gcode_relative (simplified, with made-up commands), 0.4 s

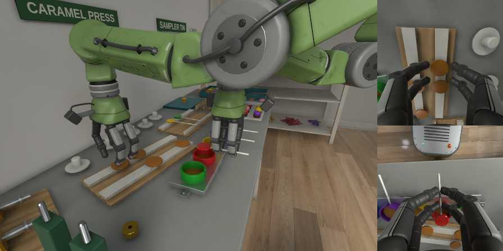R 371 59 59, 1 -1 -100, -10 100 -1, 0, tips 18 -9 147, 18 8 147, -18 9 147, -18 -8 147. L 607 197 49, 0 0 -100, 99 -11 0, 41, tips 18 28 146, 18 -29 146, -18 -29 146, -18 29 146. Base. Camera 226 461 298, 49 -78 -39, -85 -52 -3

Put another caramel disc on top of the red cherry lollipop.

T1 G91 G1 X-2.1 Y2.4 Z-9.6 A-0.1 B0.2 C0.3 S0.0
T2 G91 G1 X0.0 Y0.0 Z0.0 A0.0 B0.0 C0.0 S41.2
